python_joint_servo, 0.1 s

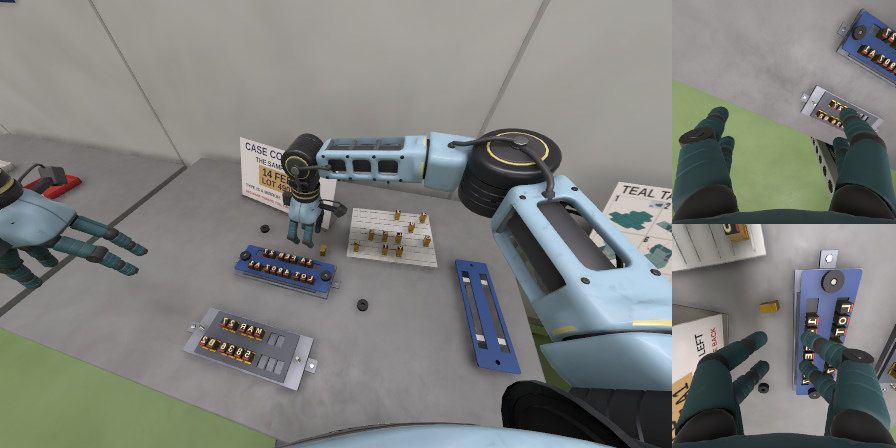R joints 98 14 -102 80 -80 77 90, 504 -1 98, 2 7 -100, -90 44 1, 34, tips 19 -25 131, 19 25 131, -19 25 131, -19 -25 131. L joints 122 80 -100 117 -75 106 -51, 383 341 235, 0 0 -100, 0 -100 0, 112, tips 19 66 131, 19 -66 131, -19 -66 131, -19 66 131. Torso joints 700. Base. Camera 132 -11 539, 66 -11 -74, -17 -99 0
right.servo_j([1.710, 0.248, -1.784, 1.400, -1.398, 1.346, 1.574])
right.gripper.move(0.034)
right.move_thumb(0.019, -0.025, 0.131)
right.move_index(0.019, 0.025, 0.131)
right.move_middle(-0.019, 0.025, 0.131)
right.move_ring(-0.019, -0.025, 0.131)
left.servo_j([2.133, 1.393, -1.750, 2.045, -1.309, 1.856, -0.889])
left.gripper.move(0.112)
left.move_thumb(0.019, 0.066, 0.131)
left.move_index(0.019, -0.066, 0.131)
left.move_middle(-0.019, -0.066, 0.131)
left.move_ring(-0.019, 0.066, 0.131)
torso.move(0.700)
base.move(0.000, 0.000, 0.000)

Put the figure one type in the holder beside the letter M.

right.servo_j([1.706, 0.182, -1.796, 1.231, -1.383, 1.420, 1.476])
right.move_index(0.019, 0.026, 0.131)
left.servo_j([2.133, 1.393, -1.750, 2.046, -1.308, 1.857, -0.889])
